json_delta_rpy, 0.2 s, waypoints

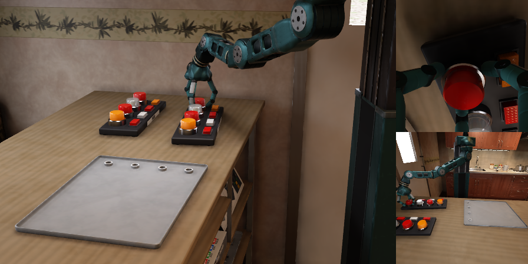R 362 -579 887, 2 3 -100, -61 79 1, 57, tips 0 -34 152, 32 19 152, -34 20 152. Base. Camera 390 1317 1405, -1 -95 -31, -100 2 -1

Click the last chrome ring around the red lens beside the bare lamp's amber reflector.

{"arm": {"position": {"x": 0.0, "y": -0.2, "z": 4.8}, "rotation": {"roll": -0.1, "pitch": 0.0, "yaw": 0.0}, "grip": 0.44, "thumb": {"thumb_x": 0.0, "thumb_y": -7.0, "thumb_z": 0.0}, "index": {"index_x": 4.0, "index_y": 2.0, "index_z": 0.0}, "middle": {"middle_x": -4.0, "middle_y": 2.0, "middle_z": 0.0}}, "base": {"forward": -0.1, "left": 0.0, "turn_left": 0.0}}
